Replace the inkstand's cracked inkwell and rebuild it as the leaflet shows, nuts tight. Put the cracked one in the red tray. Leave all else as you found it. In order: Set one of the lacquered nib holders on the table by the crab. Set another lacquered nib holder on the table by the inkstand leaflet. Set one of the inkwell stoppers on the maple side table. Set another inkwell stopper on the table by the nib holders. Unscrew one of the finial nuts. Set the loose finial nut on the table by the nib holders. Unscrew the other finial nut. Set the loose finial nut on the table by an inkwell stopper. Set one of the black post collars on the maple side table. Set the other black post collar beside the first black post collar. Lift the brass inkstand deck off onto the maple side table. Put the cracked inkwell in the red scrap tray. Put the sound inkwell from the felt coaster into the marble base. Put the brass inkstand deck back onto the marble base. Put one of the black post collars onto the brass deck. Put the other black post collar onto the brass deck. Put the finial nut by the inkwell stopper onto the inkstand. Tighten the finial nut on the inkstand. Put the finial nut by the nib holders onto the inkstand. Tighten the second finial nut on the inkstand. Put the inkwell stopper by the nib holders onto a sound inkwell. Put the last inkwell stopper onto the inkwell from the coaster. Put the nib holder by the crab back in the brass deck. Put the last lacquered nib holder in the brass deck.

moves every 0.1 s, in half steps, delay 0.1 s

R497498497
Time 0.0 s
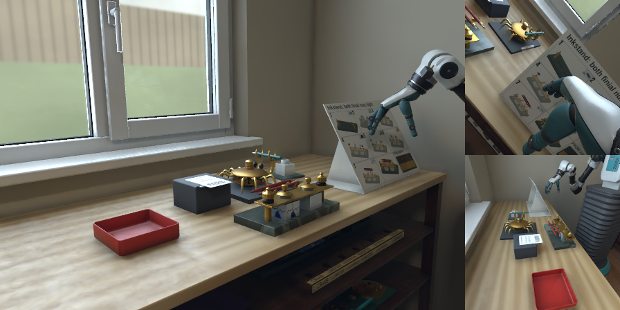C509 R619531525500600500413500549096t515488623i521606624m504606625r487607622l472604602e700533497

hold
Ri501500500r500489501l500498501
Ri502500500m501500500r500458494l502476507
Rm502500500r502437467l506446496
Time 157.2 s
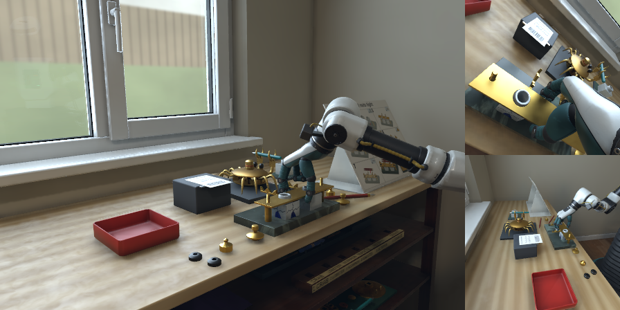C509 R539562466500600500431500572043t515516625i524576626m507573626r490540566l479539560e624539415

Rt501516497i499493498m499496497r500500497l500500497
Rt502521496i499490498m500492497
R501490498i499490498r500500497l501500497
R499478498t501519496i499487498m500492498r500500497
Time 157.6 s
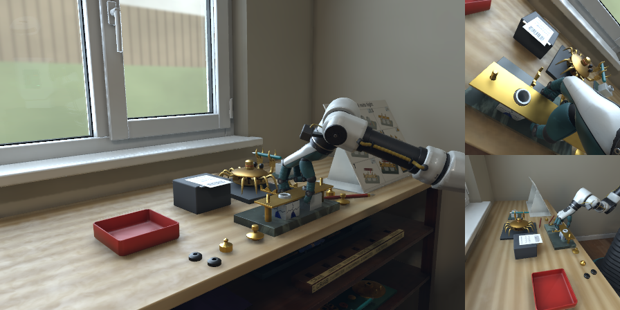C509 R539563466500600500431501572037t515520624i524575625m506570624r490540563l479539557e624540415

R499466498t501518496i499487498m500495499r500500497l501501498
R499460498r500500497l500500498
R499458498
R499454498i499489498r500501497l500500498
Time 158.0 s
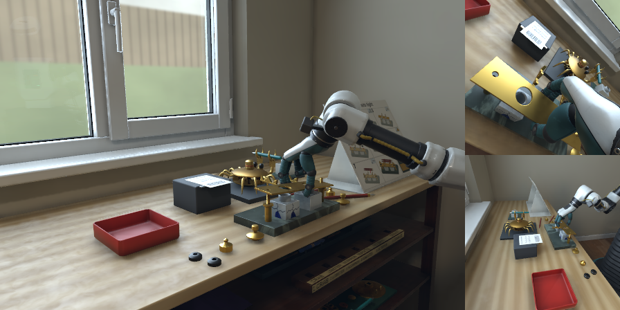C509 R539558466500600500431500572035t516521624i524573625m506568624r490540560l479539554e623539416

R497454497
R478460487502498499500
R453464477503496497500i499492499r500501499l500501499
R425462466505494497500
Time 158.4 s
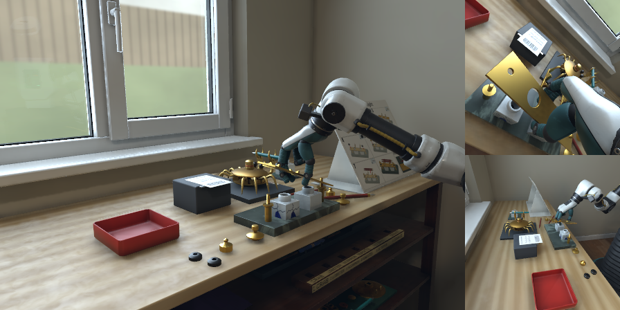C509 R537552465501600500431501572031t515523624i523570624m506566624r490541557l479540553e620538416

R402454457506492498500m500496499r499501499l500501499
R390448452508490498500
R388446453510488497500
R395450453510490497500r500502499l500501499
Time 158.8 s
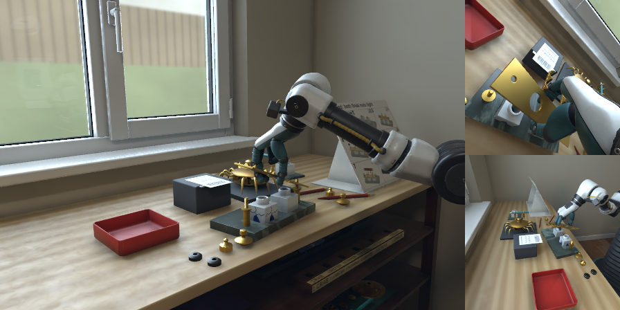C509 R519549458506600501428503569035t517521624i522572625m507571626r490542557l478541552e601534406

R406462458510490499500
R430502469511492501500
R453544479510492499500
R476570488508492498500
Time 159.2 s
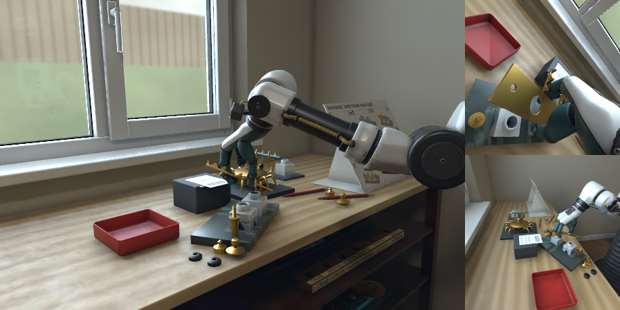C509 R503549452508599506424502566036t514520624i523571625m507571625r490543556l478542551e586526398

R489578490505492497500
R497552495t501519495m499497499
Ri499491498
Rt503519496i499490499m500495499
